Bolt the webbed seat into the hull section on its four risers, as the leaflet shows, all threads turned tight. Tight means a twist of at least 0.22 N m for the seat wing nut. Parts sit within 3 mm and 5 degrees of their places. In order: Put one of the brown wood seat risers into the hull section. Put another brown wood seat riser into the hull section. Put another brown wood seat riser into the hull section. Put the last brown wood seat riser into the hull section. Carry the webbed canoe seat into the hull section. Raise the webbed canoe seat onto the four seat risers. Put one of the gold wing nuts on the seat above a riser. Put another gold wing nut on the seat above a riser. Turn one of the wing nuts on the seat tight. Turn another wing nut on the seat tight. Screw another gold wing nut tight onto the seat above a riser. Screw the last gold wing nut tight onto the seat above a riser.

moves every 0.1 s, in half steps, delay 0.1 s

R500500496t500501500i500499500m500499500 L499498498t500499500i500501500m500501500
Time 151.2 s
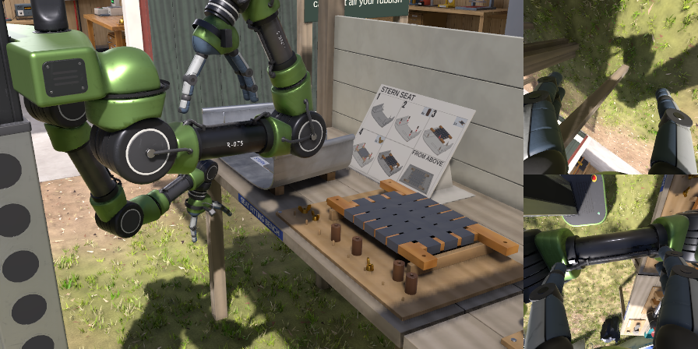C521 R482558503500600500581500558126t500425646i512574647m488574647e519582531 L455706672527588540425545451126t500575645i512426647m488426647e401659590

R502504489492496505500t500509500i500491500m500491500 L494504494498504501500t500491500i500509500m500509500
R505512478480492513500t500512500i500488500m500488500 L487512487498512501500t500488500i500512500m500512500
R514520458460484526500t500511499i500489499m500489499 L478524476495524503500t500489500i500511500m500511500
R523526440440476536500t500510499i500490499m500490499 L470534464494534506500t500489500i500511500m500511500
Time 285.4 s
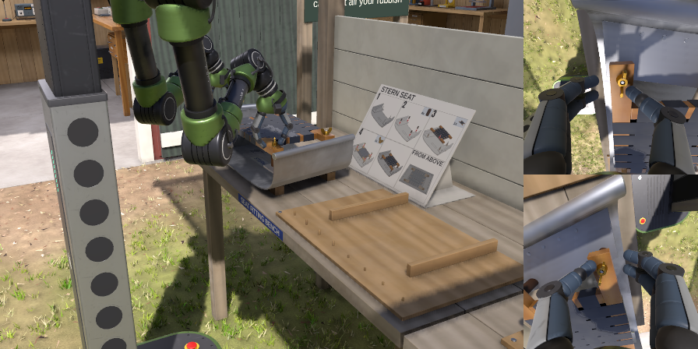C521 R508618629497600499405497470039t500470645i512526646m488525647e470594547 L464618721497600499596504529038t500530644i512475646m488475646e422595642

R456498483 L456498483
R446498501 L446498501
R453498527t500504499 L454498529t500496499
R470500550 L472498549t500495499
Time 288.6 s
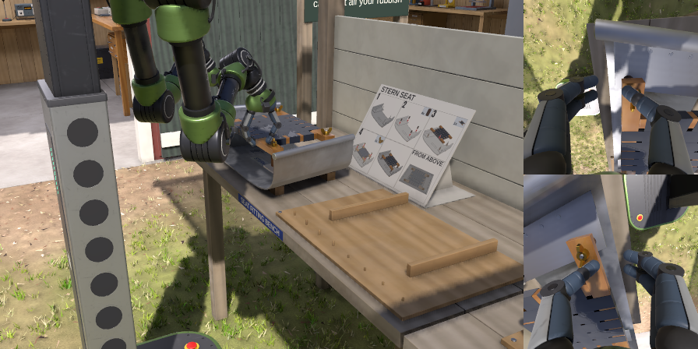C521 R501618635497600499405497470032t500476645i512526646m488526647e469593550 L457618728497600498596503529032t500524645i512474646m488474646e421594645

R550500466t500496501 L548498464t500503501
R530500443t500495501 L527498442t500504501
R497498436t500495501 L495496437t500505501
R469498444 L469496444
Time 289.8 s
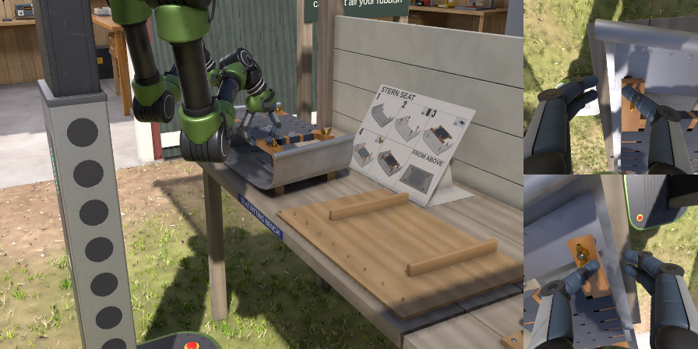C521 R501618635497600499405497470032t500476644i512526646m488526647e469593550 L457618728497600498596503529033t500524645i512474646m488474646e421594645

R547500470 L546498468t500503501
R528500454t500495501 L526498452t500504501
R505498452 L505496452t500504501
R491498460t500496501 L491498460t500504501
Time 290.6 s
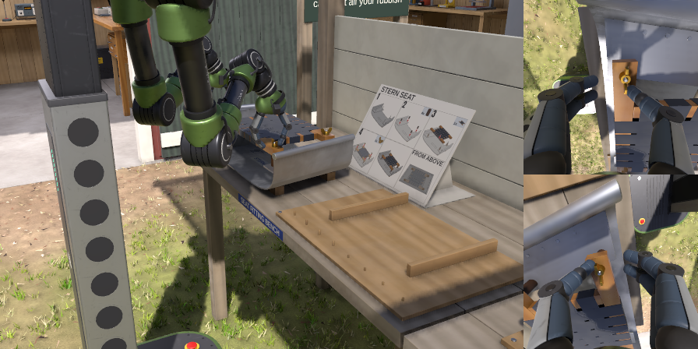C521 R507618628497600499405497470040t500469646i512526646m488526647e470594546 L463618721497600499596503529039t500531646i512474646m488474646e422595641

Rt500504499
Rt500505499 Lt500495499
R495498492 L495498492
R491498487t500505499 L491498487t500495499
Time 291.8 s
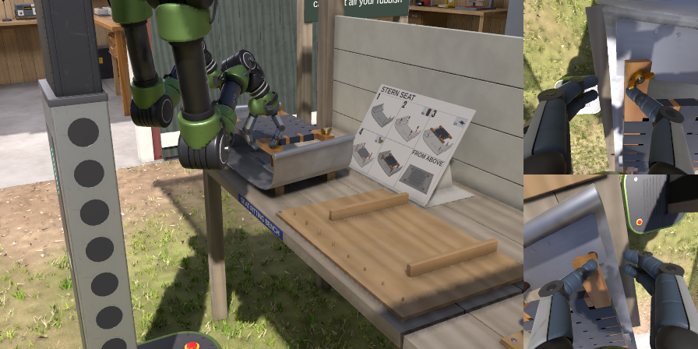C521 R502618626497600499404497471036t500472645i512526646m488526647e468595543 L458618719497600499596503529039t500531646i512474646m488474646e420596638

R480498520 L478500521t500489498
R483498525t500505499 L482500523t500487497
R488498529 L484500527
R492498531t500505500 L487500527t500486497
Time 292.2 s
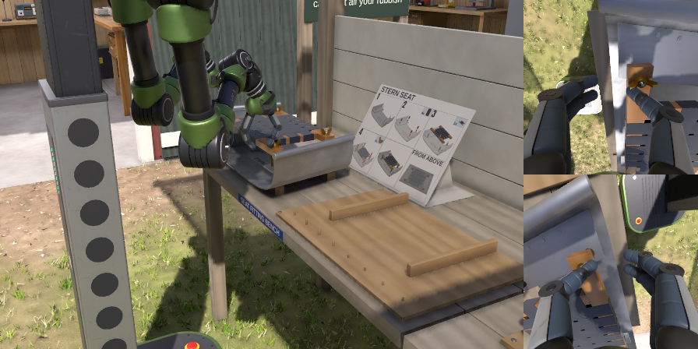C521 R500618628497600499404497471035t500473645i512526646m488526647e468594545 L457618720497600498596503527039t500531646i512474646m488474646e420595640

R495498529 Lt500486497
R497498528
R496498527t500499500 Lt500487496
Lt500487496
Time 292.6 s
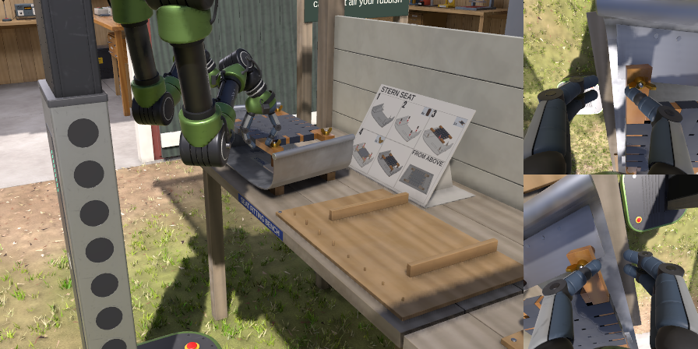C521 R500618629497600498404497472030t500478645i512526646m488526647e468594548 L457618721497600498596503526037t500529646i512474646m488474646e420595641

Rt500496501 Lt500486496
Rt500494501
Rt500493501
Rt500492501
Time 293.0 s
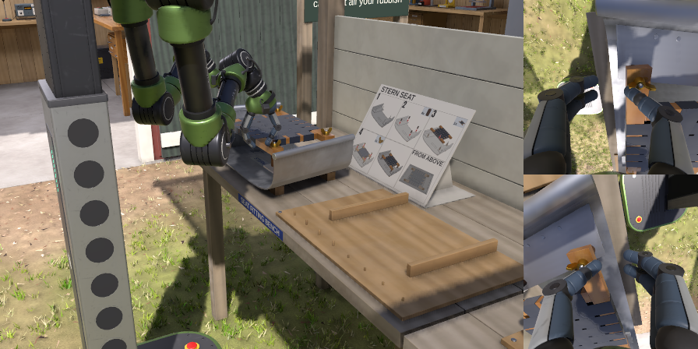C521 R500618630497600498404497473030t500478644i512526646m488526647e468594548 L457618721497600498596503526037t500528646i512474646m488474646e420595642

Rt500492502
Rt500491502 Lt500486496
Rt500490502
Rt500490502
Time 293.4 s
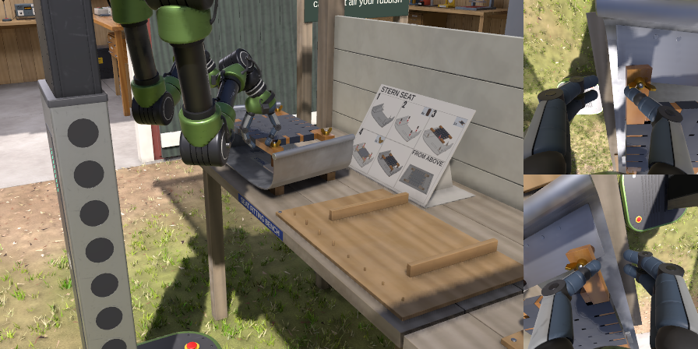C521 R500618630497600498404497473032t500477645i512526646m488526647e468594548 L457618721497600498596503526037t500528646i512474646m488474646e420595642

R494498520t500486502i500503501m500503500 Lt500490496i500495500m500495500
R495498510t500480501i500507500m500507499 L488498510t500494497i500493500m500493500
R494498499t500478501 L489498498t500495497
R498496489t500478501m500505500 L495496489t500494498i500496500
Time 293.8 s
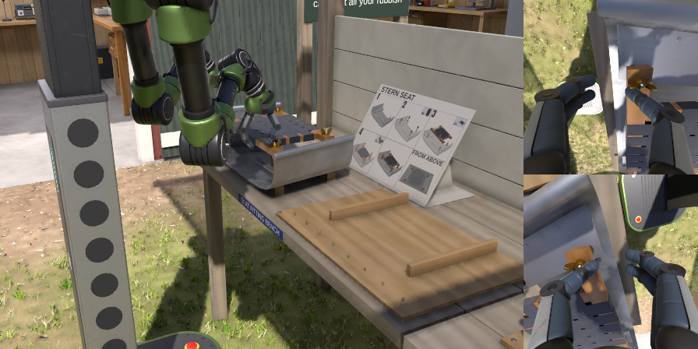C521 R499618629497600499404497472039t500473645i512530647m488530647e468594548 L456618721497600498596503526044t500530645i512470646m488469646e420595642

R504492483t500479500i500502500 L501492483t500494498
R506482487t500482500 L503482486
R503470493 L499468491t500498500
R499452498t500492500 L495450496t500505501
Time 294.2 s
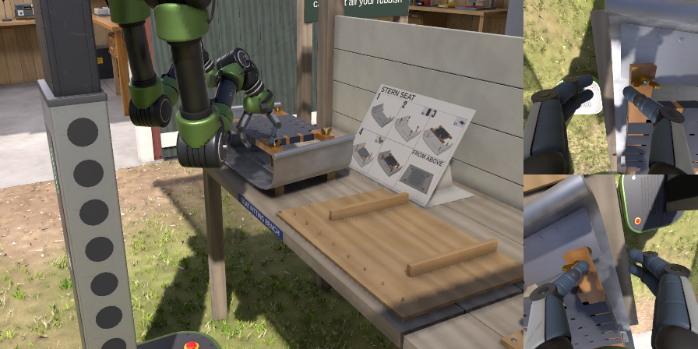C521 R498617628497600499404497471057t500458645i512533646m488533647e468595545 L456617719497600498596503529041t500526643i512467646m488467646e420596639

R496434500t500499500 L490432499t500508502
R488414500t500511500 L483414499
R483402504t500513500 L479400501t500504501
R480404506 L475402502502498499500
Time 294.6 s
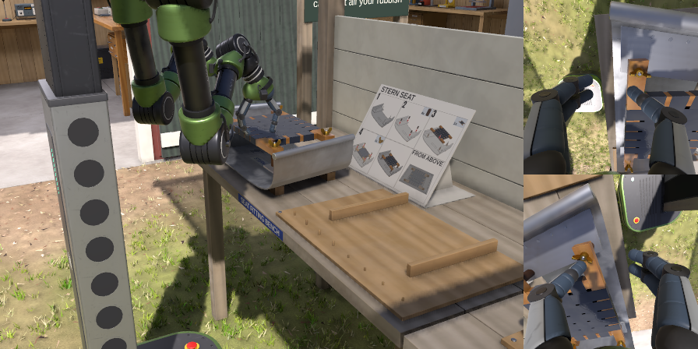C521 R498606628497600499405497470057t500459645i512533646m488533647e468594548 L455606719497600499596503529048t500533645i512467646m488467646e421595643

R478416507502498499500 L472416504
R475442506t500502500 L470444505
R474466504498500501500 L468466506498502501500
R481484503 L476484503
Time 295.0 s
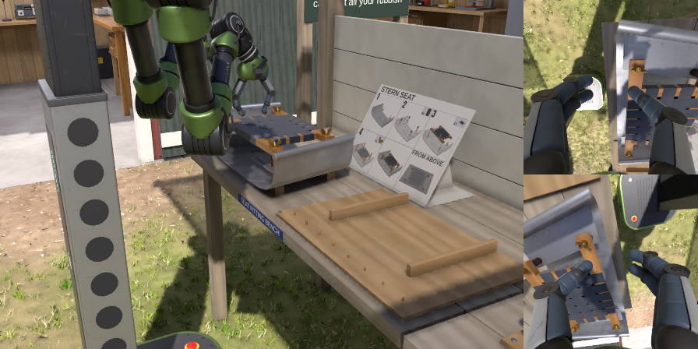C521 R495593629498600500405498470050t500465645i512533646m488533647e469591556 L450593720498600499595502530049t500534645i512467646m488467646e421593650

hold
R494498499
hold
hold
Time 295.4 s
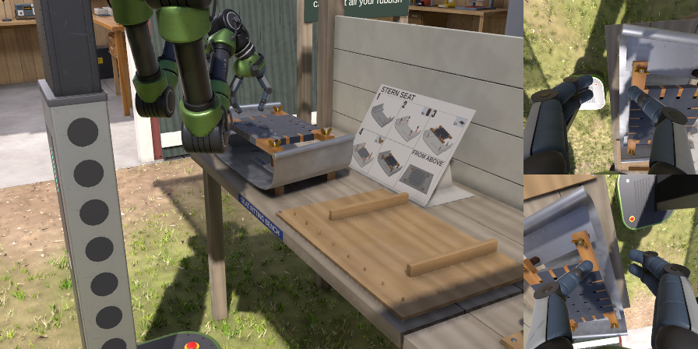C521 R493592630497600499405497470050t500466645i512533646m488533647e468590558 L448592721497600499596503529049t500534645i512467646m488467646e421592652

hold
R499498498
hold
hold
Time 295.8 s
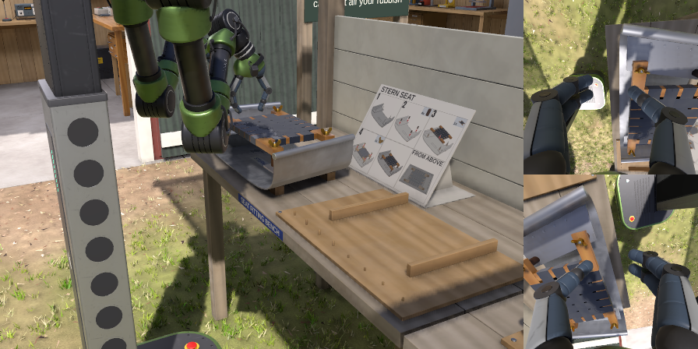C521 R492592630497600499405497470050t500466645i512533646m488533647e468590558 L448592721497600499596503529049t500534645i512467646m488467646e421592652

hold
hold
hold
hold
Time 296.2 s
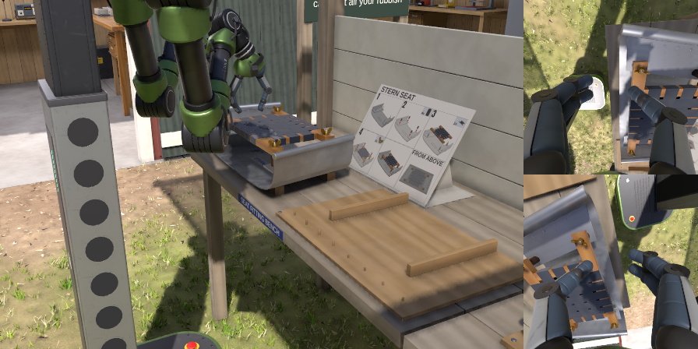C521 R492592630497600499405497470050t500466645i512533646m488533647e468590558 L448592721497600499596503529049t500534645i512467646m488467646e421592652

done
